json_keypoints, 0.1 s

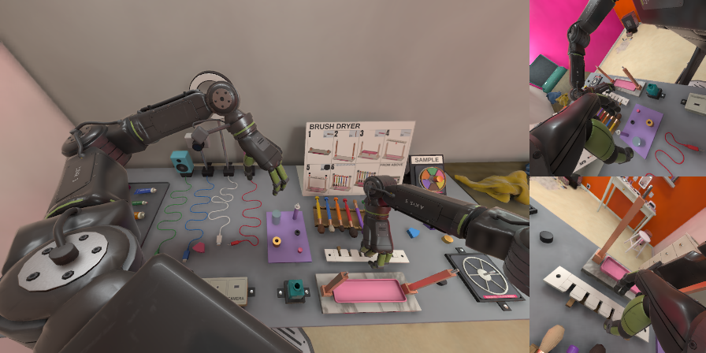R 452 -148 57, 0 0 -100, -88 -48 0, 56, tips 15 11 125, 24 82 125, 6 82 126, -9 40 66, -21 39 60. L 366 200 282, 1 0 -100, 4 100 0, 70, tips 15 -4 124, 24 -89 125, 7 -90 125, -10 -40 66, -22 -39 59. Base. Head 29 46. Camera 94 41 638, 60 34 -73, 49 -87 0
{"right": {"points": [452.5, -147.6, 177.2, 485.7, -129.8, 57.0, 418.7, -166.0, 57.3], "thumb": [14.9, 11.2, 124.6], "index": [24.0, 82.2, 125.2], "middle": [6.0, 82.5, 125.7], "ring": [-9.5, 39.9, 66.1], "little": [-21.2, 39.0, 59.5]}, "left": {"points": [365.1, 199.9, 401.5, 367.6, 244.9, 281.5, 363.9, 154.8, 281.5], "thumb": [15.0, -4.3, 124.1], "index": [23.9, -89.4, 125.3], "middle": [6.6, -89.5, 125.2], "ring": [-9.9, -39.9, 65.8], "little": [-21.6, -39.5, 59.1]}, "base": [0.0, 0.0, 0.000], "head": [0.513, 0.809]}

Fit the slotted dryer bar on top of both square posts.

{"right": {"points": [452.2, -147.8, 174.4, 485.6, -129.9, 54.4, 418.6, -166.1, 54.5], "thumb": [15.1, 11.8, 124.5], "index": [24.0, 82.4, 125.2], "middle": [5.9, 82.5, 125.7], "little": [-20.7, 39.2, 58.9]}, "left": {"points": [365.0, 199.7, 401.7, 367.5, 244.8, 281.7, 363.8, 154.6, 281.6], "thumb": [15.0, -4.6, 124.1], "index": [23.9, -90.0, 125.3], "middle": [6.5, -90.1, 125.3], "ring": [-9.9, -39.8, 65.8], "little": [-21.7, -39.6, 59.1]}}
